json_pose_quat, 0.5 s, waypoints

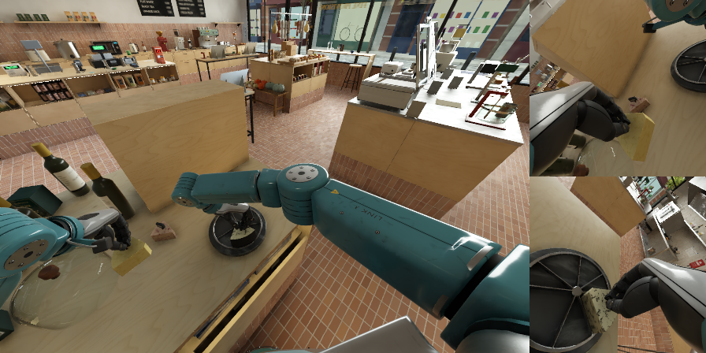R 462 -36 93, -14 -3 -99, 10 -99 1, 4, tips 16 37 124, 21 55 125, 4 56 125. L 423 252 192, 0 0 -100, -100 0 0, 3, tips 15 -37 124, 21 -55 125, 4 -56 125. Base. Camera 114 -23 597, 73 -21 -65, -27 -96 0
{"right": {"position": [0.462, -0.036, 0.093], "rotation": [0.010, 0.996, 0.052, -0.070], "gripper": 0.004, "thumb": [0.016, 0.037, 0.124], "index": [0.021, 0.055, 0.125], "middle": [0.004, 0.056, 0.125]}, "left": {"position": [0.423, 0.252, 0.192], "rotation": [0.001, -0.707, 0.707, -0.001], "gripper": 0.003, "thumb": [0.015, -0.037, 0.124], "index": [0.021, -0.055, 0.125], "middle": [0.004, -0.056, 0.125]}, "base": [0.000, 0.000, 0.000]}

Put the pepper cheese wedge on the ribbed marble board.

{"right": {"position": [0.457, -0.036, 0.111], "rotation": [-0.001, 0.996, 0.088, -0.010], "gripper": 0.000, "thumb": [0.017, 0.048, 0.121], "index": [0.021, 0.046, 0.122], "middle": [0.004, 0.052, 0.123]}, "left": {"position": [0.422, 0.251, 0.193], "gripper": 0.000, "thumb": [0.017, -0.052, 0.119], "index": [0.020, -0.045, 0.122], "middle": [0.004, -0.051, 0.122]}}
